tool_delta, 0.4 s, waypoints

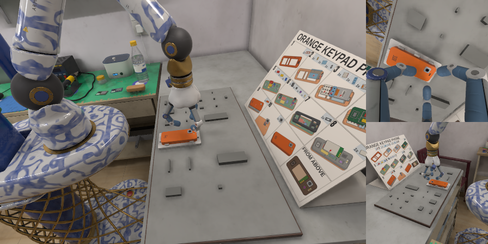R -31 385 460, 0 100 0, 100 0 2, 45, tips 0 -31 133, 26 15 133, -26 15 133. Base. Camera 453, -8 63 77, 99 12 0

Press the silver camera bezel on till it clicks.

R508496460500500500504t500499500i503502500m498501500 B500500500
